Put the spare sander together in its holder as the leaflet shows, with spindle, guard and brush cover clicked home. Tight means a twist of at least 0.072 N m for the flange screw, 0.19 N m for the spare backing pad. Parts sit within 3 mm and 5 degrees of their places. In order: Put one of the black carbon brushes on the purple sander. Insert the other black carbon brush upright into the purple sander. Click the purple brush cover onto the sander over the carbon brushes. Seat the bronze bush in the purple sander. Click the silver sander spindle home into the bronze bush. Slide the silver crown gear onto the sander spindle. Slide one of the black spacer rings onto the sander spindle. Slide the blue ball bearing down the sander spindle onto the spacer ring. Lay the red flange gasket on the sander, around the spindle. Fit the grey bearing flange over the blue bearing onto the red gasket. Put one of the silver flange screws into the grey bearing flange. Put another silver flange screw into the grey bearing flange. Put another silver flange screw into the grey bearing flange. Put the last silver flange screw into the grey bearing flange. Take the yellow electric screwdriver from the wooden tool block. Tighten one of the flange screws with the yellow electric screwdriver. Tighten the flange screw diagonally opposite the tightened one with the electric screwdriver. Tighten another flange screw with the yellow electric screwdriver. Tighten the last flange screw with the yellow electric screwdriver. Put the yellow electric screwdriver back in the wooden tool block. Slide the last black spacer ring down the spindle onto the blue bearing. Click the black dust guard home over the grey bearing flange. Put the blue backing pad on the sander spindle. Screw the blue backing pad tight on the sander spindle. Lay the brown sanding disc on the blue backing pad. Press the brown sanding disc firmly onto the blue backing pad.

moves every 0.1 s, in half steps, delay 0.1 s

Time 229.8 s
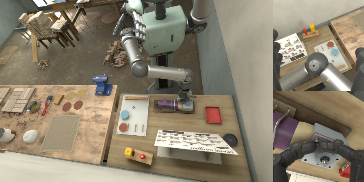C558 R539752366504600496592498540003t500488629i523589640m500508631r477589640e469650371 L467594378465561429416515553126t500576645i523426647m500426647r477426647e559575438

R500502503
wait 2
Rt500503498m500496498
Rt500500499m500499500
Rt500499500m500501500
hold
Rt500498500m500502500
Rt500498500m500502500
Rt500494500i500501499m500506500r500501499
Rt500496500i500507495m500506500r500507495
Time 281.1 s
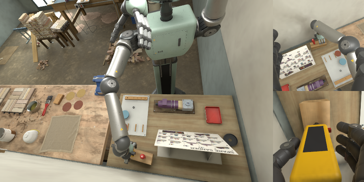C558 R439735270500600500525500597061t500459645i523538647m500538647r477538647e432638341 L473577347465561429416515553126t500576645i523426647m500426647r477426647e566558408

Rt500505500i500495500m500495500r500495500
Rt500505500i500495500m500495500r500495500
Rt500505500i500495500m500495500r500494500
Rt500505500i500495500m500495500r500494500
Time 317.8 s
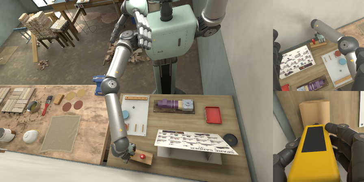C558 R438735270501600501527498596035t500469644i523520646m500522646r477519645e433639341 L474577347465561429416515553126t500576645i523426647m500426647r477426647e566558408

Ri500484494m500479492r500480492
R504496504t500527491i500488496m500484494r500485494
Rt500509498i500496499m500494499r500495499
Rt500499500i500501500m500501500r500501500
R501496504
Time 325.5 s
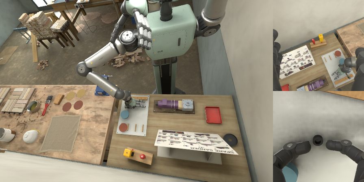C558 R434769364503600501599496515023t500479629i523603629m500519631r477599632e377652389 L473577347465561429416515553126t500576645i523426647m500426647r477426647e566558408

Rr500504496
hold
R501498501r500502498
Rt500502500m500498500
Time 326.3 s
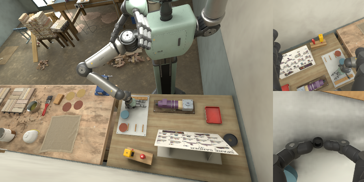C558 R434770364504600501599496515015t500483629i523603629m500515631r477603629e377653388 L473577347465561429416515553126t500576645i523426647m500426647r477426647e566558408

Rm500495500
Rt500499499m500498499
Rt500501498i500497503m500495497r500497503
Ri500495504m500495496r500495505
Rt500504498i500494505m500494497r500494505
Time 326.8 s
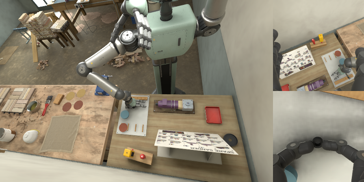C558 R434770364504600501599496515012t500483629i523603629m500513631r477603629e377653388 L474577347465561429416515553126t500576645i523426647m500426647r477426647e566558408

Ri500494505m500494497r500494505
Rt500505498i500494505m500493497r500495504
Ri500494505m500492496r500497502
R501496501t500506497i500493505m500491496r500498501
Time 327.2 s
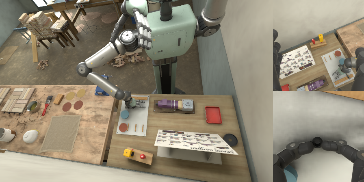C558 R434770364504600501599496515012t500483629i523597634m500512630r477594636e377653388 L473577347465561429416515553126t500576645i523426647m500426647r477426647e566558408

R504476502i500493504m500490495r500498501
R511450500
R537430499i500494504r500501499
R567420498i500493504
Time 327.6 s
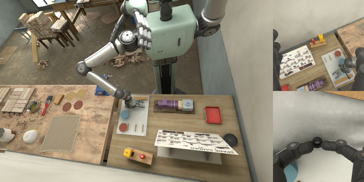C558 R435765364504600500599496515011t500483629i523587640m500512631r477587641e376651390 L473577347465561429417515553126t500576645i523426647m500426647r477426647e566558408

R588426495e538482424
R602434492i500497501e560482400
R608446493i500498501r500504497e575482392
R611454493i500497501e590484394
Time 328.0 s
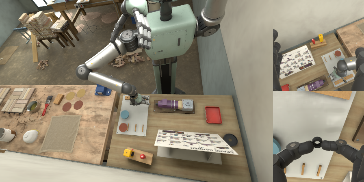C558 R452749363504600500599496515011t500483629i523581644m500512631r477584643e384647375 L473577347465561429416515553126t500576645i523426647m500426647r477426647e566559408

R615462494e607476395
R616468496e620466403
R618472494e623470421
R620478495e626480435
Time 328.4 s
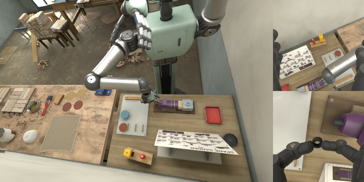C558 R476741361503600501599497515011t500483629i523578645m500512631r477584643e408642352 L473577347465561429416515553126t500576645i523426647m500426647r477426647e566558408

R620484495e629470448
R622488493e629472460
R618494492e621494475
R620502495e615508483
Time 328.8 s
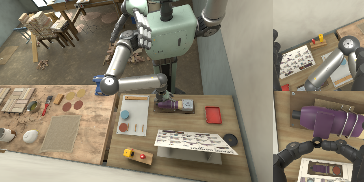C558 R499737360503600501599497515011t500483629i523578645m500512631r477584643e436636340 L474577347465561429416515553126t500576645i523426647m500426647r477426647e565558408

R620508495499500499500e616516493
R616512493e609514500
R609516494
R596520495
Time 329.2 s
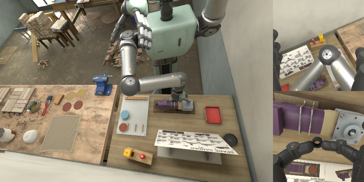C558 R525738358503600501599497515011t500483629i523578645m500512631r477584643e462638338 L474577347465561429416515553126t500576645i523426647m500426647r477426647e565558408

R569520498
R547516498
R521510499
hold
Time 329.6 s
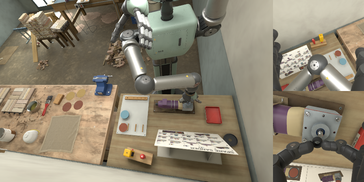C558 R545743357503600501599497515011t500483629i523578645m500512631r477584643e477642341 L474577347465561429416515553126t500576645i523426647m500426647r477426647e566558408

hold
hold
hold
hold
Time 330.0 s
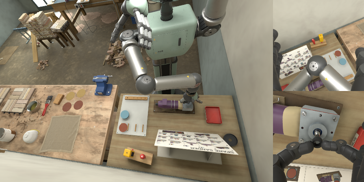C558 R545744357504600501599496515011t500483629i523578645m500512631r477584643e478643341 L474577347465561429416515553126t500576645i523426647m500426647r477426647e566558408

hold
R497500503
hold
hold
hold
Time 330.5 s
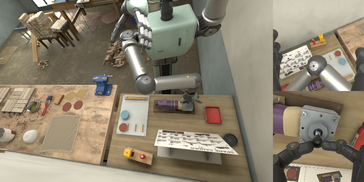C558 R545744357504600501599496515011t500483629i523578645m500512631r477584643e477643341 L474577347465561429416515553126t500576645i523426647m500426647r477426647e566558408

hold
R501500501
R500504503
R501506504500500503500
R503508506
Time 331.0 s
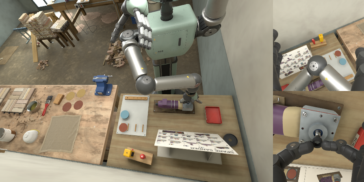C558 R545744357504600501599496515011t500483629i523578645m500512631r477584643e478643341 L474577347465561429416515553126t500576645i523426647m500426647r477426647e566558408

R503508506500500503500
R500508503
R500506503
R500504503
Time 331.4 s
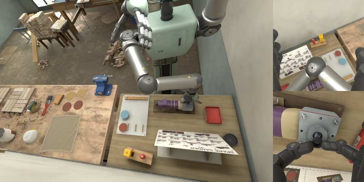C558 R546746357502600501599498515011t500483629i523578645m500512631r477584643e480644342 L474577347465561429416515553126t500576645i523426647m500426647r477426647e566558408

R499504501
R499504501
R499504501
R500506503
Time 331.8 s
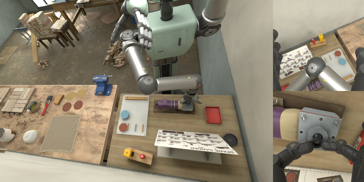C558 R546748357502600501599498515011t500483629i523578645m500512631r477584643e480645342 L474577347465561429416515553126t500576645i523426647m500426647r477426647e566558408

R500508503
R500508503
R500508500
R499508501
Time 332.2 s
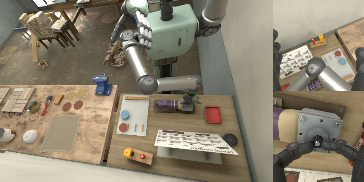C558 R546749357502600501599498515011t500483629i523578645m500512631r477584643e480646342 L474577347465561429416515553126t500576645i523426647m500426647r477426647e566558408

R500506503
hold
hold
hold
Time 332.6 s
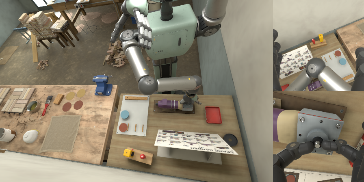C558 R546750357502600501599498515011t500483629i523578645m500512631r477584643e480647342 L474577347465561429416515553126t500576645i523426647m500426647r477426647e566558408

Rt500503499m500495498r500503498
Rt500500499m500499500r500501500
Rt500499500m500501500
hold
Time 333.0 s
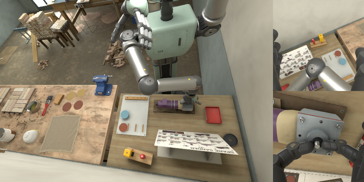C558 R546751357502600501599498515011t500483629i523578645m500512631r477583644e480647342 L474577347465561429416514553126t500576645i523426647m500426647r477426647e566558408

Rt500498500m500502500
Rt500496500i500510495m500506500r500508495
Rt500496500i500514492m500506500r500513491
Rt500498500i500514492
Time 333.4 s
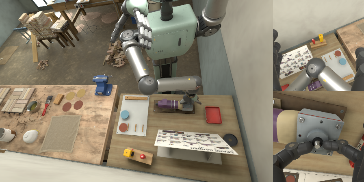C558 R546751357502600501599498515017t500481629i523582643m500515631r477587641e480647342 L474577347465561429416515553126t500576645i523426647m500426647r477426647e566558408

Rt500499500i500513491r500506495
Ri500511492r500504497
R499490501i500509493r500504496
R499474501i500506495r500506495
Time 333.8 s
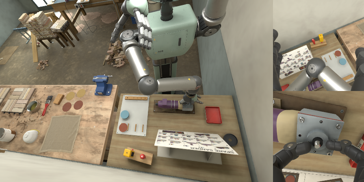C558 R546751357502600501599498515022t500479628i523596634m500519631r477594637e480647342 L474577347465561429416515553126t500576645i523426647m500426647r477426647e566558408

R488468492r500504497
R467474482500502500500r500504496
R443484465i500501499r500504497e441478486
R418492450500504500500r500505495e420476484
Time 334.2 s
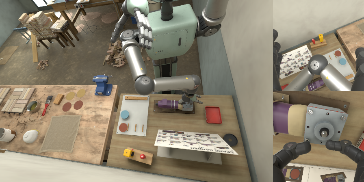C558 R543745355502600501599498514022t500479629i523602630m500519631r477597634e476644341 L474577347465561429416514553126t500576645i523426647m500426647r477426647e566558408

R406498443e407486488
R403502440501504501500e405492492
R410506444500506503500e419494498
R421506450e428496502
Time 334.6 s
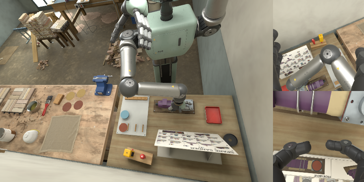C558 R523745343502600501599498512022t500479629i523602629m500519631r477602630e457640338 L474577347465561429417515553126t500576645i523426647m500426647r477426647e566558408

R438508462500502500500e445498505
R456512473
R475510485
R490504495
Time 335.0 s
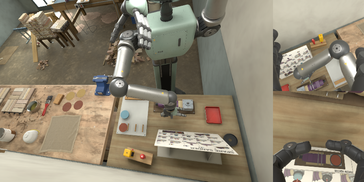C558 R509747333502600501600498509022t500479629i523602629m500519631r477602629e444640339 L473577347465561429416515553126t500576645i523426647m500426647r477426647e565559408

hold
hold
hold
hold
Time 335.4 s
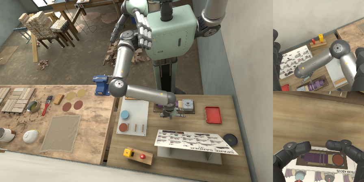C558 R508748332501600501600499509022t500479629i523602629m500519631r477602629e443640339 L474577347465561429416515553126t500576645i523426647m500426647r477426647e565559408

R503498503
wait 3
B501501503
B502505514
B505510528
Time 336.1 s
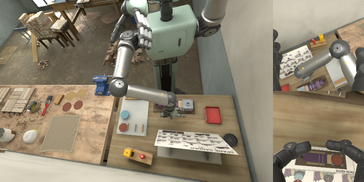C558 R509748332501600501599499510022t500479629i523602629m500519631r477602629e444640339 L474577347466561428416515552126t500576645i523426647m500426647r477426647e566559408

B507516542
B509520554
B510524563
B511526569
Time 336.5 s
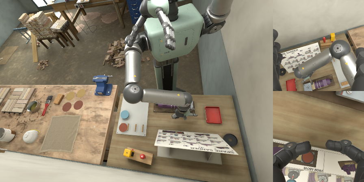C558 R533748330501600501597498524022t500479629i523602629m500519631r477602629e464640329 L496577339476561424410515540126t500576645i523426647m500426647r477426647e577559412

B511527572
B511527572
B511525569
B510523563
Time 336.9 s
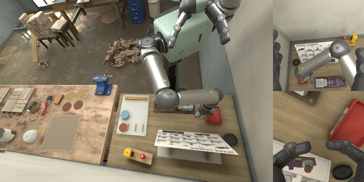C558 R565748333501600501591499542022t500479629i523602629m500519631r477602629e501640317 L528577335491561421404514523126t500576645i523426647m500426647r477426647e594559423

B508519552
B506515540
B504509526
B502504511
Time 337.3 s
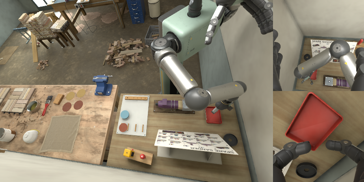C558 R594748341500600501582499557022t500479629i523602629m500519631r477602629e532640314 L557577337504561421401514506126t500576645i523426647m500426647r477426647e606559434

hold
hold
hold
hold
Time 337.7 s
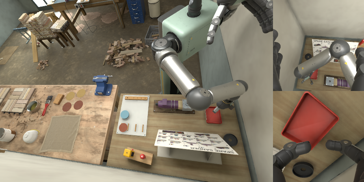C558 R594748341501600501582499557022t500479629i523602629m500519631r477602629e535640314 L556577337505561421401515505126t500576645i523426647m500426647r477426647e607559435

hold
hold
hold
hold
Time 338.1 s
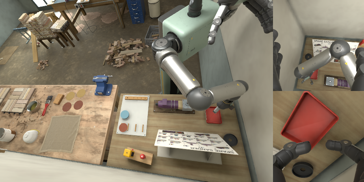C558 R595748341501600501582499557022t500479629i523602629m500519631r477602629e535640314 L558577337505561421401514505126t500576645i523426647m500426647r477426647e607559435

hold
R503494483
R510490461500502500500
R517494433
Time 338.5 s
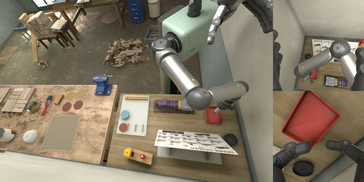C558 R595747338501600501582499557022t500479629i523602629m500519631r477602629e535640314 L557577337505561421401515505126t500576645i523426647m500426647r477426647e607559435

R522502409499504501500
R524510396499506501500
R525516392e521510508
R524522396497504500500e531516510
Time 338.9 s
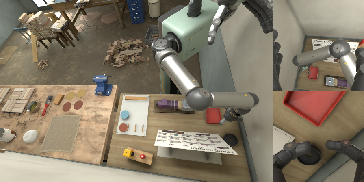C558 R600749318500600501584499555022t500479629i523602629m500519631r477602629e535640314 L557577336505561421401515505126t500576645i523426647m500426647r477426647e607559435

R523524402497506500500e538526517
R519530417e540534520
R515532434e540534523
R517528457497504497500
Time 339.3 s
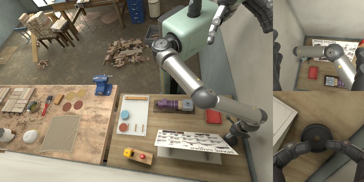C558 R603754299499600501585500553022t500479629i523602629m500519631r477598632e542645317 L557577337505561421401515505126t500576645i523426647m500426647r477426647e606559435

R516526477r500507495
R516516491r500510492
Rr500512491
Rr500514488
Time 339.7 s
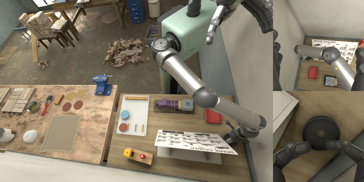C558 R604760293501600501584499554022t500479629i523602629m500519631r477593637e545650320 L556577337505561421401515505126t500576645i523426647m500426647r477426647e607559435

Rr500515487
Rt500500501r500507495
Rt500494507i500496504m500506506r500503498
Rt500477517i500487510m500523515r500495503
Rt500460517i500478515m500543516r500492504
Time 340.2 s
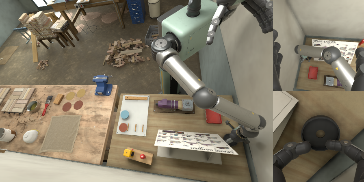C558 R604760293501600501584498554024t500478630i523602629m500520632r477591639e545650319 L557577337505561421401515505126t500576645i523426647m500426647r477426647e607559435

Rt500454511i500475514m500548509r500487506
Rt500463502i500482509r500490504
hold
Rm500506499
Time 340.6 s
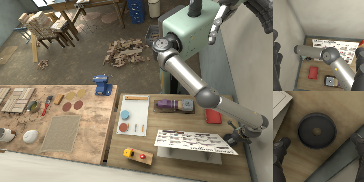C558 R607760293501600501585499553116t500434648i523578645m500568648r477578645e547650320 L558577336505561421401514505126t500576645i523426647m500426647r477426647e607559435

Rt500496499
Rt500500499i500497501m500498500r500497500
R499502501t500504499i500494500m500494500r500494500
R499506501499500501500t500508500i500491500m500491500r500491500
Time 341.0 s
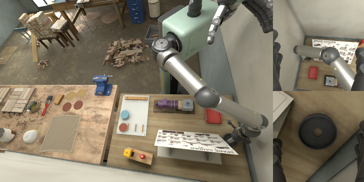C558 R606760293501600500586499552126t500425645i523574646m500574647r477574646e546650320 L557577337505561421401515505126t500576645i523426647m500426647r477426647e607559435

R499510501t500510500i500489500m500490500r500490500
R499510501t500510500i500489500m500489500r500490500
R499512501t500508500i500495500m500491500r500490500
R499512501t500507500i500495500m500496500r500496500
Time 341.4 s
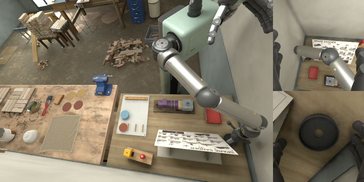C558 R606762292500600500586500552109t500435646i523562647m500562647r477562647e547651321 L557577336505561421401515505126t500576645i523426647m500426647r477426647e607559435

R499514501499502501500t500503500i500499500m500501500r500501500
R499512501t500505501i500493500m500496500r500496500
R499510501t500496499i500499500m500500499r500499500
R499508501t500499499i500498500m500498500r500497500
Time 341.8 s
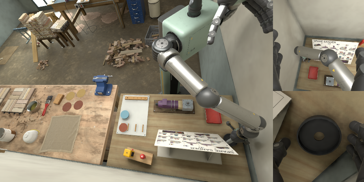C558 R606765292499600499586501551099t500441646i523558647m500558647r477558647e548654322 L557577337505561421401515505126t500576645i523426647m500426647r477426647e607559435

R500508503t500501499i500499500
R500506503t500517501i500491501m500492501r500492501
R500504503t500501500i500499500m500499500r500499500
Rt500504500i500499500m500499500r500498500
